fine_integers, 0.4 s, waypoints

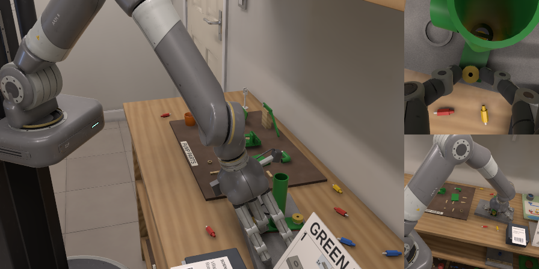R 658 -27 62, 23 25 -94, 64 -76 -5, 23, tips 0 -26 175, 30 115 165, 0 20 177, -30 115 165. Camera 818 -793 675, -31 83 -46, 94 35 0
65806,-2657,6207,-27695,-9973,-4618,2251,0,-2589,17513,3034,11514,16507,0,1992,17720,-3034,11497,16532

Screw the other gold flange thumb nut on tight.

66095,-2655,6193,-22260,-17967,-3521,495,0,-1453,17213,3034,11808,16310,0,261,17120,-3034,11762,16301
